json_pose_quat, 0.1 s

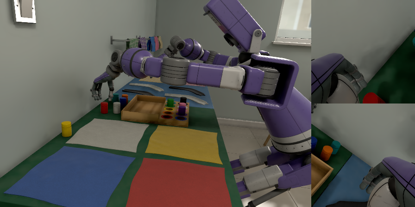R 580 -240 143, 0 0 -100, 99 10 0, 50, tips 15 14 124, 21 79 126, 4 79 125, -12 80 122. L 753 94 76, 0 0 -100, -97 24 0, 43, tips 15 -18 124, 21 -75 125, 4 -76 125, -12 -77 122. Base. Camera 288 1063 385, 21 -93 -29, -97 -23 6
{"right": {"position": [0.580, -0.240, 0.143], "rotation": [0.001, 0.670, 0.742, 0.001], "gripper": 0.050, "thumb": [0.015, 0.014, 0.124], "index": [0.021, 0.079, 0.126], "middle": [0.004, 0.079, 0.125], "ring": [-0.012, 0.080, 0.122]}, "left": {"position": [0.753, 0.094, 0.076], "rotation": [0.001, -0.618, 0.787, 0.001], "gripper": 0.043, "thumb": [0.015, -0.018, 0.124], "index": [0.021, -0.075, 0.125], "middle": [0.004, -0.076, 0.125], "ring": [-0.012, -0.077, 0.122]}, "base": [0.000, 0.000, 0.000]}

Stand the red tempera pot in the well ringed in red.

{"right": {"gripper": 0.049}, "left": {"position": [0.753, 0.094, 0.062]}}
